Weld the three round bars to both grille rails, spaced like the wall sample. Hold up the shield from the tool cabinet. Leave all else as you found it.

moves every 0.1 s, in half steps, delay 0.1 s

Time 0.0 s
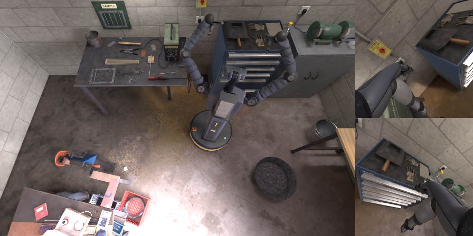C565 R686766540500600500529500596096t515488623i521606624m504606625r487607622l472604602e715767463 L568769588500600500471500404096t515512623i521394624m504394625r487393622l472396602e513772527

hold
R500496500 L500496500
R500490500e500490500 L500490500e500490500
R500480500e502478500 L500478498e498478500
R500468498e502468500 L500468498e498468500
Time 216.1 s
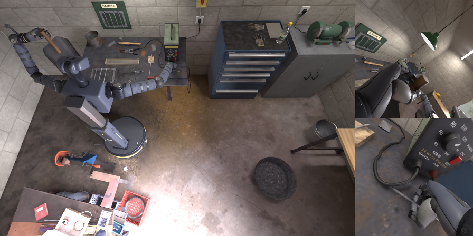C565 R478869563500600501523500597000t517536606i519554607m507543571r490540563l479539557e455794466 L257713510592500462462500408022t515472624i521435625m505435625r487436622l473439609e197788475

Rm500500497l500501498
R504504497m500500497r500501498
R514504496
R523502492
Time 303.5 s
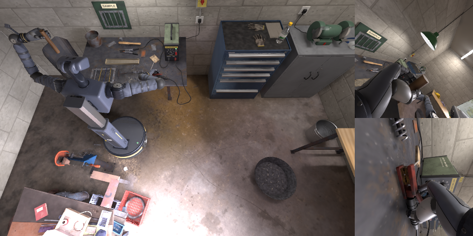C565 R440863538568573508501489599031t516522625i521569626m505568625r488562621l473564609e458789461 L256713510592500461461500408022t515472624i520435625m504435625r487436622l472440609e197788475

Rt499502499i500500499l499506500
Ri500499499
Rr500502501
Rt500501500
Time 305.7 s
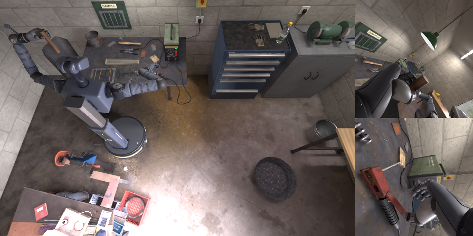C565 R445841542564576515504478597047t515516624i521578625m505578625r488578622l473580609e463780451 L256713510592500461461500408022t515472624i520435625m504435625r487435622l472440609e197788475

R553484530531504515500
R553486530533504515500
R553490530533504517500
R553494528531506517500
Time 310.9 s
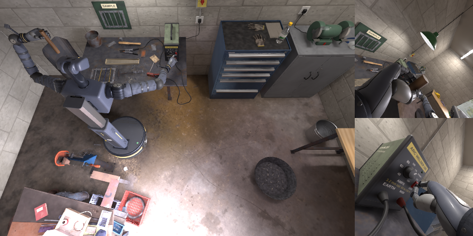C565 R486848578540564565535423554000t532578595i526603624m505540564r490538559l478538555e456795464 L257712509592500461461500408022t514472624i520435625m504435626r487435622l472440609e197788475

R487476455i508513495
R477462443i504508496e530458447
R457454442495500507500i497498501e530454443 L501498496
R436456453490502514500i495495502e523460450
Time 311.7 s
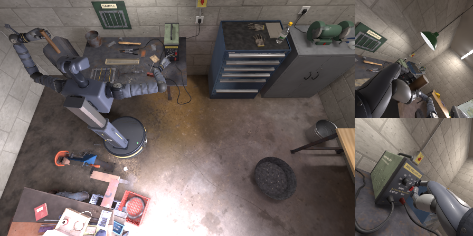C565 R466837563532576557547435560000t532578595i529611621m505540564r490538559l478538555e463784450 L257713510592500461461500408022t514472624i520435625m504435626r486435622l472440609e197788475

R407492514483506531500
R417498527481506531500
R428508544481506531500e474498569 L502498500
R438514560482506529500
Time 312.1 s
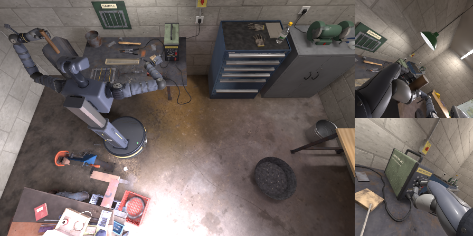C565 R445835565515588546562456565000t532578595i529610622m505540564r490538559l478538555e461784458 L256713510592500461461500408022t515472624i520435625m504435626r486436622l472440609e197788475

R449520575482506529500
R457524586483508531500
R463526589484508529500
R467526586486506526500
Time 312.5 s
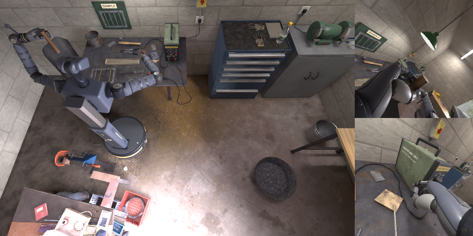C565 R432841583493595531574483565000t532578595i529610622m505540564r490538559l478538555e448786481 L257713510592500461461500408022t515472624i520435625m504435626r486436622l472440609e197788475

R475520571489504522500e440504568
R484516551492504515500
R494508525497502507500
R499502506
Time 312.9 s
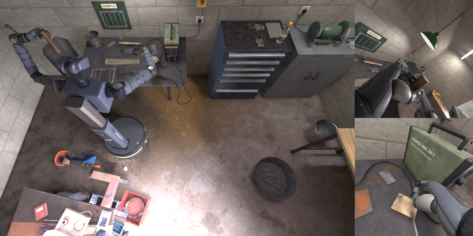C565 R426845597481595524577500564000t532578595i529610622m505540564r490538559l478538555e437787492 L256713510592500461461500408022t515472624i520435625m504435626r486435622l472440609e197788475

R502498498500500500500
R502500498
R502500500
hold
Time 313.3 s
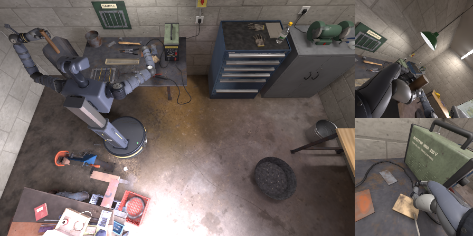C565 R426845597480595524577500564000t532578595i529610622m505540564r490538559l478538555e437787492 L257712510592500461461500408022t515472624i520435625m504435626r486436622l472440609e197788475

Rt500494508i498499501m500500501
Rt497473523i493498501m501501503r500500501
Rt490436531i491497502m501502507r500500502l501500501
Rt487427520i490496501m501501506r500501505l501501503
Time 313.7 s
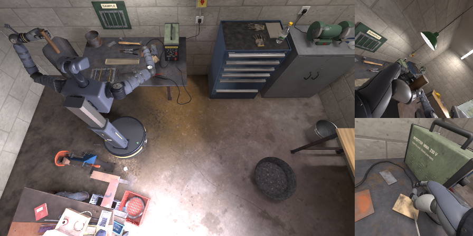C565 R426845597480595524577500564000t531561612i524609622m506541566r490538559l478538555e437787492 L257713510592500461461500408022t515472624i520435625m504435626r486436622l472440609e197788475

Rt486440504i493497501m500503507l501500503
Rt491467496
Rr500501502l500500501
Rl500501501
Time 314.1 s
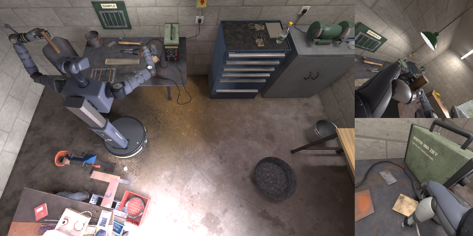C565 R426845597480595524577500564068t517492624i516606624m506543573r490539563l479538558e437787492 L256713510592500461461500408022t515472624i520435625m504435626r486436622l472440609e197788475

R500502500t500501500i500497501
R505520505t500502501r500501501l500501501
R508540511t500505501i500497501r500501501
R510554515i499497501
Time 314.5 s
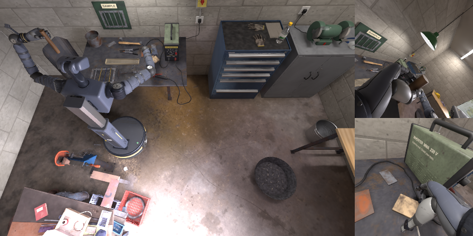C565 R426847597480595524577500564070t515489623i516604624m506544574r490540565l478539559e437788492 L256712510592500461461500408022t515472624i520435625m504435626r486435622l472440609e197788475

R510556515
R508550511t500506502i500493502m500500499
R505540505t499501500i500498500m500499500
R502532502t499505501i500498501 Lt504465485r502506498
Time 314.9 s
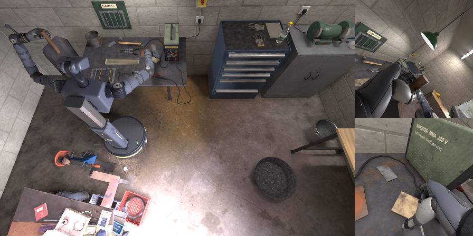C565 R428859600480595524577500564061t515495625i515598626m506544574r490540566l478539559e430795495 L257713510592500461461500408022t515472624i520435625m504435626r486436622l472440609e197788475

R500528500t500511501i500493501m500500497r500500498l501500498
R500516500t500517502i500487502m500500497r500500497
Rt501515501i501487502m500500497r500500497l501501497
Rt500490498i500510498m500500503r500500502l500500502
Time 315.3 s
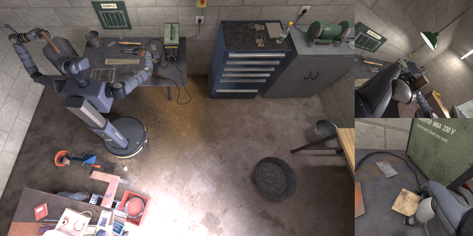C565 R428864601480595524577500564048t515504626i515589628m506543572r490540564l479539558e429797496 L256712510592500461461500408022t515472624i520435625m504435626r487435622l472440609e197788475

Rt500490498i500510498
Rt499500500i500501500m500500501r500500501l500500501
Rt500513501i500488501m500500497r500500497l500500497
Rt500517502i500485502l501500497
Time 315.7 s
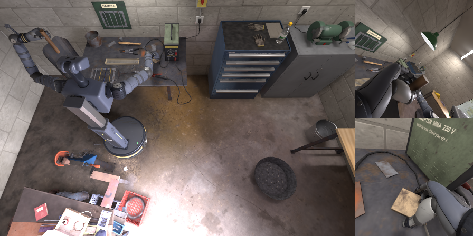C565 R429864601480595524577500564057t516498625i515596627m506543574r490540565l479539559e429797496 L257713510592500461461500408022t515472624i520435625m504435626r487435622l472440609e197788475

Rt500513501i500489501m500500497r500500497l501501497
Rt500510500i501491500m500500497r500500497l501501498
Rm500500497l500500498
Rm500500497r500500497l500500498
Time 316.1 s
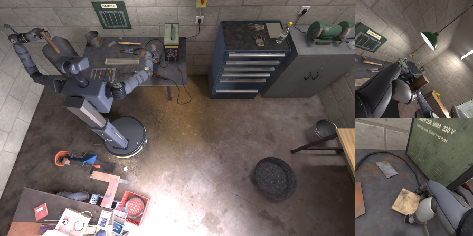C565 R428864601480595524577500564044t516506626i515587628m506543569r490540561l479540555e429797496 L256712510592500461461500408022t515472624i520435625m504435626r487435622l472440609e197788475

Ri500492500m500500497l500500498
Rt499510500m500500497r500501497l500501498
R498502498500508500500m500500497l500501498
R495502497500516500500
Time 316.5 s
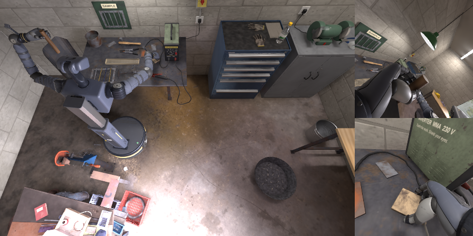C565 R428864601480595524577500564044t516506626i515587627m506543565r490541558l479540553e429797496 L256713510592500461461500408022t515472624i520435625m504435626r487435622l472440609e197788475

R493502495500522500500i500491500m500501498r499501499l500501499e489496510
R489502496502528500500
R485500496502534500500
R485500494500536500500t502510500i501489500m500501500r500502499
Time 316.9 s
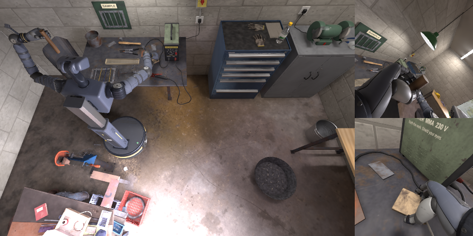C565 R428864600484595527586500551044t515507626i515587627m506544563r490542556l478542551e427796497 L257712510592500461461500408022t515472624i520435625m504435626r487435622l472440609e197788475

R485500494500536498500
R487500494500536498500
R487498494500534500500
R489498496500532500500
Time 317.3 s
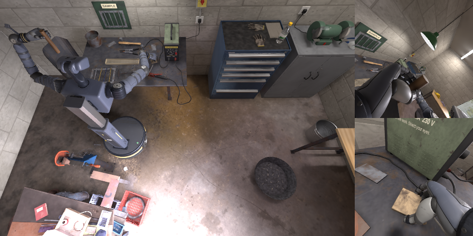C565 R425864598492595530597500523044t516507626i515587627m506545563r490543556l478542551e418797501 L257713510592500461461500408022t515472624i520435625m504435626r487435622l472440609e197788475

R491498497500526498500
R493498497500518500500t500508500i500492500
R495498497500510500500t500503500i500497500
Rt500499500i500501500
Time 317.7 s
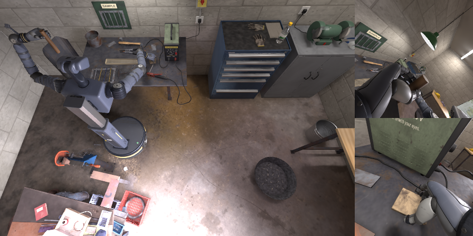C565 R423864598497595531600500508045t515507626i515587627m506545563r490543556l478542551e413798504 L256713510592500461461500408022t515472624i520435625m504435626r487435622l472440609e197788475

Rt500499500i500501500
hold
hold
hold
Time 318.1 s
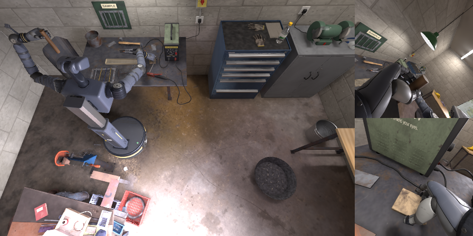C565 R423863598498595531600500506047t515505626i515589627m506545563r490543556l478542551e412798504 L257712510592500461461500408022t515472624i520435625m504435626r487435622l472440609e197788475

Rt500491500i500509500m500499502r500499502l500499501
Rt500488499i500514498m500499506r500498504l501498503
Rt500489498m500498507r500496505l501498505
Rt500494498m500499507r500499506l500499503
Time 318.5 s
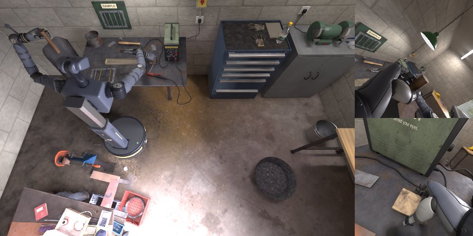C565 R423863598498595531600500506059t515497626i515598626m506544565r490542558l478540552e412798504 L256713510592500461461500408022t515472624i520435625m504435626r487435622l472440609e197788475

Rt500496499m500500505r500500504l500500502
Ri500501500m500501504r500501503l500500502
Rr500500502
Rm500500501r500500502l500500502
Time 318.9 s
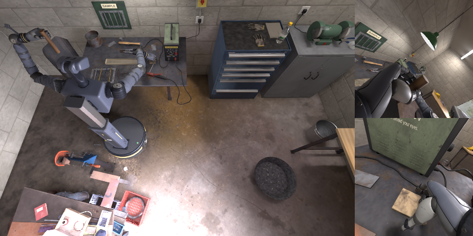C565 R423863598498595531600500506068t515490624i515603624m506544573r490541563l478539556e412798504 L256713510592500461461500408022t515472624i520435625m504435626r487435622l472440609e197788475

R502488500t500499500i500501500
R502466500l501500502 Lm501511495r500506498
R502448498t500499499i500502499e526470498
R501438494t500499500r500499501
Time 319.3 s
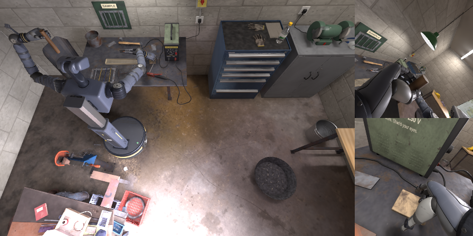C565 R423860598498595531600500506069t515489624i515604624m506544574r490541565l478539559e414796504 L256713510592500461461500408022t515472624i520435625m504435625r487435622l472440609e197788475

R500432486500498500500t500498500
R500430472498492498500i500501500
R502434449493488497500
R503444427491482497500e582466455
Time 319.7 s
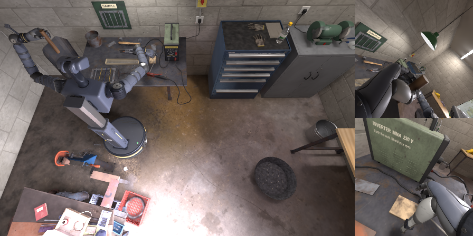C565 R423846595498595530600499508072t515487623i515605624m506544574r490540566l479539560e423789501 L256713510592500461461500408022t515472624i520435625m504435625r486436622l472440609e197788475

R503454413491478497500
R501460403490478498500
R501462401487476496500
R501464401489476496500
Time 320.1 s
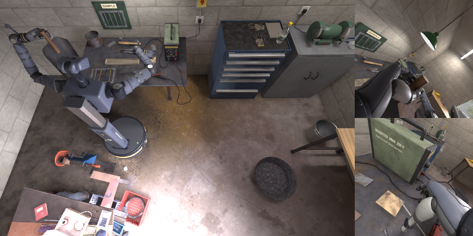C565 R423835577497597524597498523072t515488623i515605624m506544574r490540566l479539560e441783489 L257713510592500461461500408022t515472624i520435625m504435625r486436622l472440609e197788475

R499464401489476496500e556476433
R499464401487476496500e550472433
R501464401487476496500
R501464401487476496500
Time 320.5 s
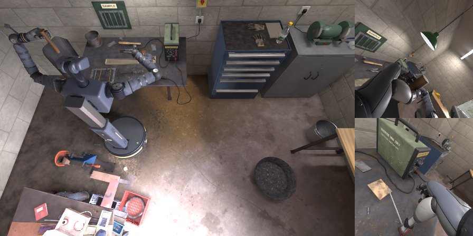C565 R423826552497599515591496542072t515488623i515605624m506544574r490540566l479539560e455777471 L257713510592500461461500408022t515472624i520435625m504435625r486436622l472440609e197788475

R501462401490476498500
R501462401490476498500
R499464403487476496500
R499466405487476496500
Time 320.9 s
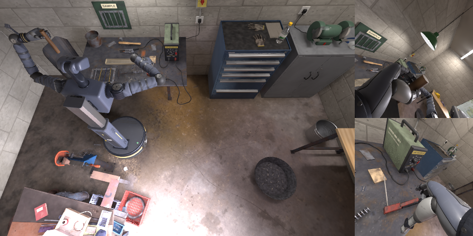C565 R423819533498600509583497556072t515488623i515605624m506544574r490540566l479539560e461775459 L257713510592500461461500408022t515472624i520435625m504435625r486436622l472440609e197788475

R499470417490478498500
R500476435491484497500
R499484458494490499500
hold
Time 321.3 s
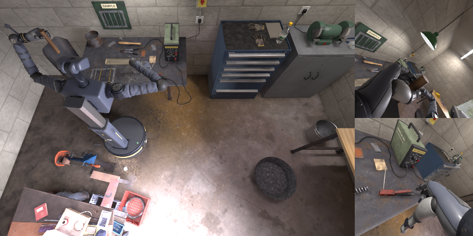C565 R423812514500600501573499568072t515488623i515605624m506544574r490540566l479539560e465772443 L257712510592500461461500408022t515472624i520435625m504435625r486436622l472440609e197788475

hold
hold
hold
R502500498
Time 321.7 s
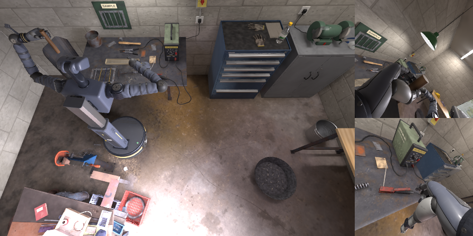C565 R422812513500600500572500569072t515488623i515605624m506544574r490540566l479539560e465772443 L257713510592500461461500408022t515472624i520435625m504435625r486436622l472440609e197788475

hold
B500500496
R500500500 B500500490
B500500482
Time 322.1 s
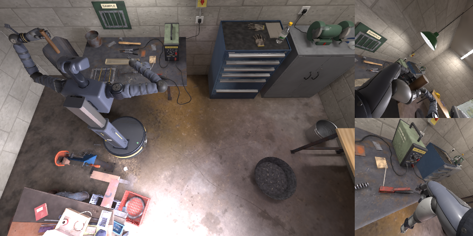C565 R423812513500600500572500569072t515488623i515605624m506544574r490540566l479539560e465772442 L257713510592500461461500408022t515472624i520435625m504435625r486436622l472440609e197788475

B500500474
R504500497 L504498499 B500500466
B500500460
B500500454
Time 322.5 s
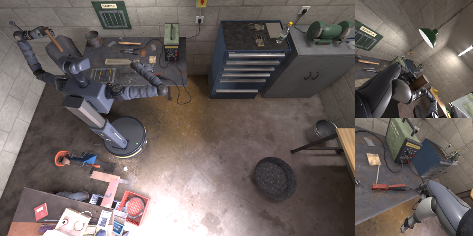C565 R431812504500600500578500562072t515488623i515605624m506544574r490540566l479539560e467772427 L265713516588500453453500412022t515472624i520435625m504435625r486436622l472440609e204788488

L502498500 B500500448
B500500442
B500500437
R502500498 B500500433
